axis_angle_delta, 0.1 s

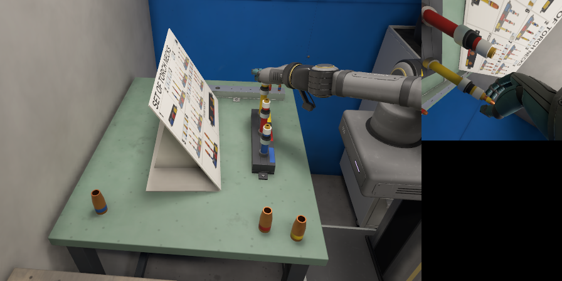R 421 -87 186, 4 -94 -34, 100 4 0, 22, tips 12 22 105, 20 56 105, 5 57 105. Base. Camera 506 747 627, 7 -76 -64, -100 -9 0

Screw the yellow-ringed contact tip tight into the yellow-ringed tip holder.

position: 0.0 0.0 0.0; gripper: 1.5; thumb: 0.1 0.5 0.0; index: 0.0 -0.4 0.0; middle: 0.0 -0.4 0.0
